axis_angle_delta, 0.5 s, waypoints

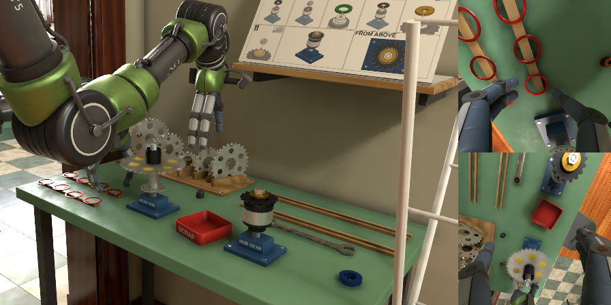R 584 12 200, 0 0 -100, -79 -61 0, 126, tips 0 -75 146, 12 74 147, -12 74 147. L 473 263 27, 0 0 -100, 99 -12 0, 51, tips 0 34 145, 12 -33 146, -12 -34 147. Base. Camera 50 -757 435, 58 76 -28, 80 -60 5

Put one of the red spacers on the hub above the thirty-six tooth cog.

right position: 0.0 0.0 0.0; rotation: -0.78 0.63 -0.02 0.1; index: 0.0 0.0 0.0; middle: 0.0 0.0 0.0
left position: 0.1 0.0 -2.0; rotation: -0.02 0.03 1.00 2.0; gripper: 5.1; thumb: 0.0 0.0 0.0; index: 0.0 0.0 0.0; middle: 0.0 0.0 0.0
base: 0.0 0.0 0.0
